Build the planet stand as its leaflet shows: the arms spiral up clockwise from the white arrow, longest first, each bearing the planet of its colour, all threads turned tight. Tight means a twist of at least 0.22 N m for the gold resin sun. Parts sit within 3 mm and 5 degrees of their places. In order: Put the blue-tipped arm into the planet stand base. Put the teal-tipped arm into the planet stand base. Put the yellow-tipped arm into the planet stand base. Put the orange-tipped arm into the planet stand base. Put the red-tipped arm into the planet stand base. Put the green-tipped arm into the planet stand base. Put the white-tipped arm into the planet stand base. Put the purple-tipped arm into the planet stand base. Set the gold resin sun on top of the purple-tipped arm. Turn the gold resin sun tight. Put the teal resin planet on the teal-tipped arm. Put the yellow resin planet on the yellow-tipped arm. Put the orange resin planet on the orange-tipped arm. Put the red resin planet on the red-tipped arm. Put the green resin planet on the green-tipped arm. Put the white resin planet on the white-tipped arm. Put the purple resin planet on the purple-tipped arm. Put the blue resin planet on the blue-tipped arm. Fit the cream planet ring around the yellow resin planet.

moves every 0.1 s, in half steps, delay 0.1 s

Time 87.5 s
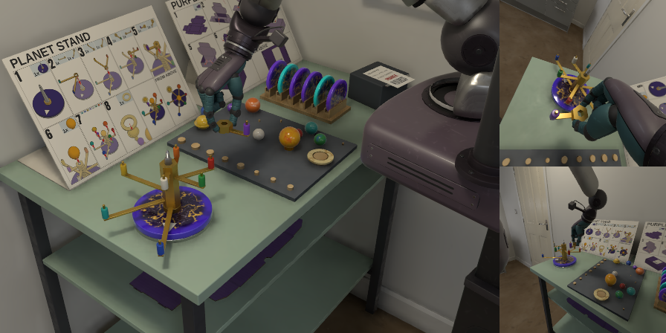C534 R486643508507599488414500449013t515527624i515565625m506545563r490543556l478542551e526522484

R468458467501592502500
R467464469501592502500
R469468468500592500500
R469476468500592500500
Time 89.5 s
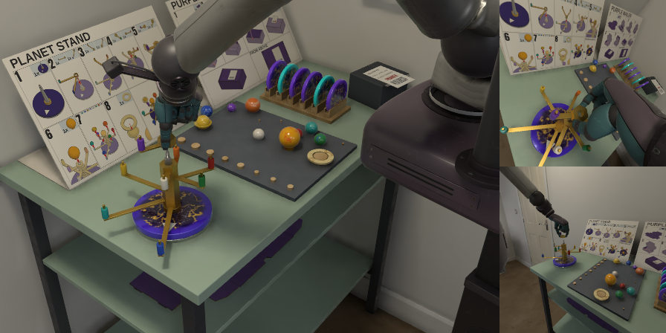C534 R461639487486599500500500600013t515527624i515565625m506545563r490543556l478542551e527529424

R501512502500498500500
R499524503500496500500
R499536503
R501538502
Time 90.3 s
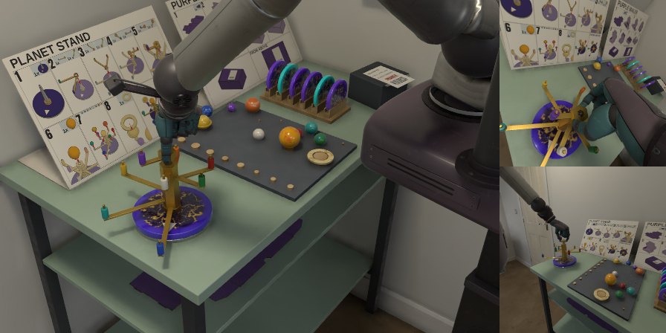C534 R461648487486599500497500600013t515527624i515565625m506545563r490543556l478542551e523534423

R502518499
R503512501
R503508501
R503504501501498502500
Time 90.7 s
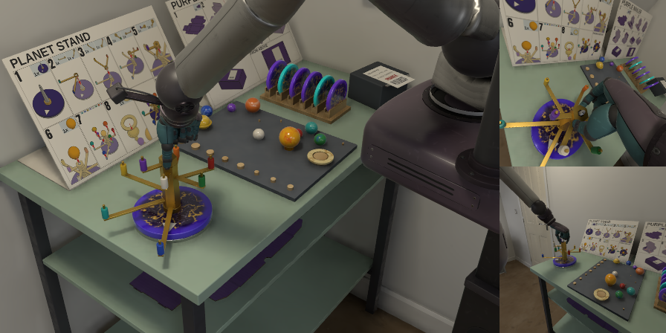C534 R461651487486599499495500600013t515527624i515565625m506545563r490543556l478542551e522536423

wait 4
R503500501t501518495i503482495
R503498501t500501500i500499500
Rt500498500i500502500
Rt500496500i500504500
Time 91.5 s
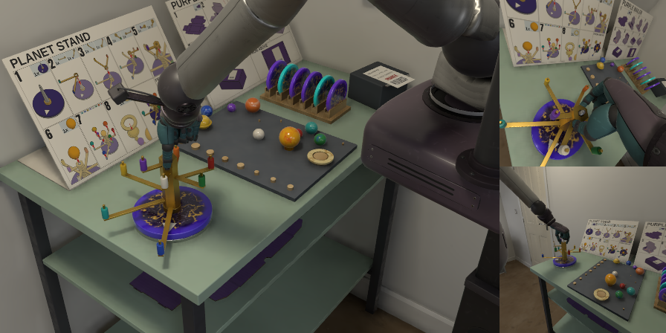C534 R461650487486599499494500600014t515526624i515566626m506545563r490543556l478542551e522537422

R503498501498500501500t500492500i500508500m500500502r500499502l500499501
R503494501t500492500i500508500m500500506r500497503l501497503
R507474501t500496500i500504500r500498506l501498505
R509450500500500500500m500500506r500499504
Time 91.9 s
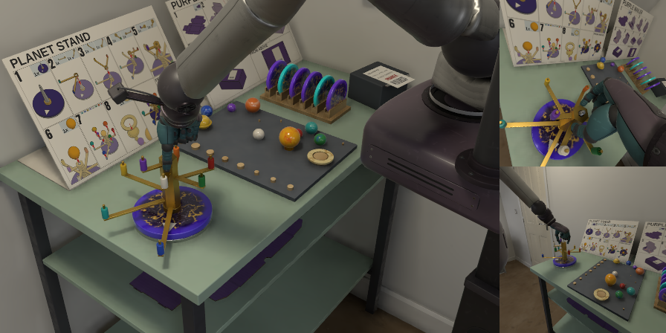C534 R461650487486599499494500600025t515519624i515574626m506545565r490541557l478540552e522536423

R512430501t500501500m500499505r500500503
R513424500t500501500m500499505r500500502l500500502
R512442501r500500502
Rr500500502l500500502
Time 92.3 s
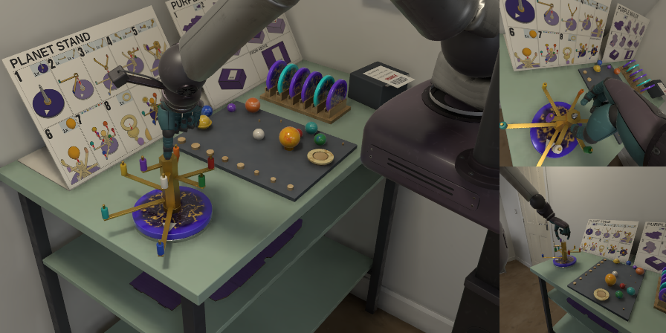C534 R462642487486599499494500600026t515518624i515575626m506544572r490540562l478539556e526530424

Rr500500502
Rr500500502l501500502
Rr500500502
hold
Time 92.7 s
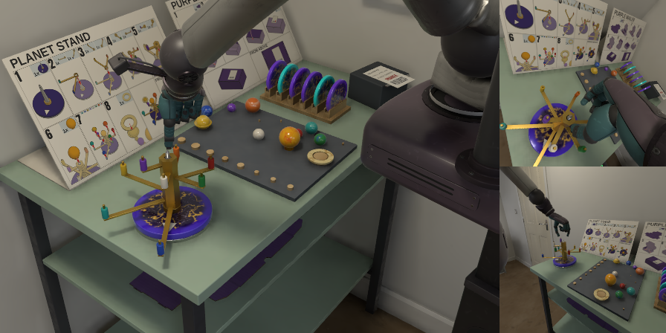C534 R463638487486599499494500600025t515519624i515575626m506544574r490540566l479539559e529527424

hold
Rt500497501i501505501m500500505
Rt500488502i502514502m499505523
Rt500477501i505523501m497528544
Rt500475498i506524498m498552544
Rt500481497i506517497m500555527
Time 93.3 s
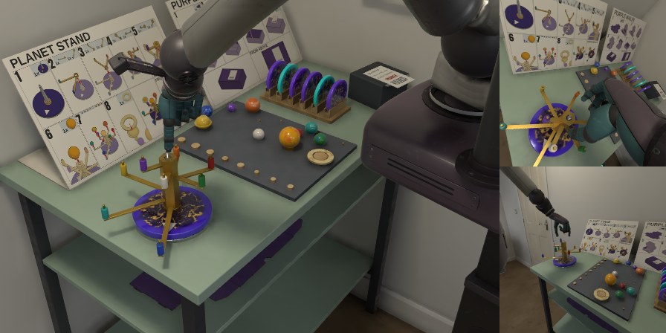C534 R463638487486599499494500600047t515507626i517589628m505548599r490540566l479539559e529527424

Ri504509498m503533508
Rm502517500
hold
R504496503500498500500t500505501i501493501m501494499
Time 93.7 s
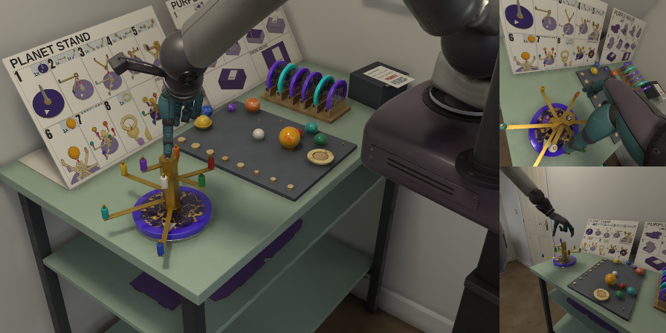C534 R463638487486599499494500600096t515488623i523605624m506602626r490540566l479539559e529527424

R505484515499490498500t500511501i501485501m501489500
R509468533499478498500t500515501i500486501m500488500
R514444565496460497500t500513500i500489500m500488500
R520428591494442496500t500511500i500495500m500490500
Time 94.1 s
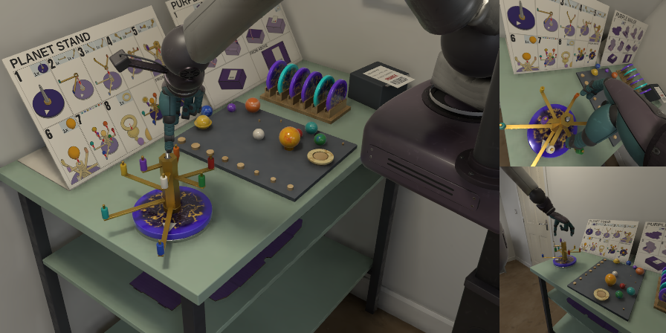C534 R463636489486599498490500599080t515499624i524592625m507594625r490540566l479539559e529525426

R521422603493434495500t500506500i500496500m500495500
R521422603495432494500t500504500i500499500e561412671
R520428597497434495500t500501500m500499500e567428665
R522440587497436495500t500505500i500498500m500497500e571446655
